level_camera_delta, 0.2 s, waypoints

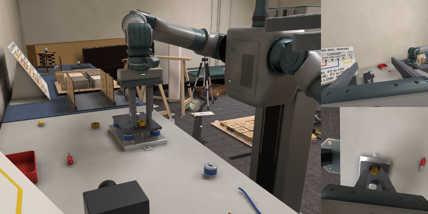R -61 299 833, 0 100 0, -93 0 -38, 37. L 200 19 470, -100 7 6, 5 -15 99, 128. Base. Camera 371, 0 29 96, 100 1 0

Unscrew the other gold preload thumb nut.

R499499500500572500500 L500500500500500500500 B500500500
